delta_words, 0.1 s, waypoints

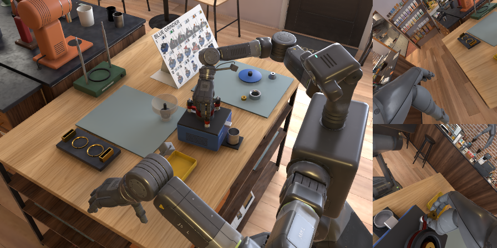R 62 953 1097, 0 100 0, -23 0 -97, 16, tips 19 32 124, 23 63 125, 5 62 124, -10 40 59, -21 40 53. L -170 734 497, 0 100 0, 90 0 -44, 96, tips 15 12 123, 21 -106 124, 4 -106 125, -13 -107 122, -28 -104 102. Base. Camera 1142, -2 68 73, 100 2 0

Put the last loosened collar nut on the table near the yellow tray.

R up 6 ccw 5 close 15t496518494i500491497m500493497r500501498l500501498 L right 0 tipaway 0 B500500500
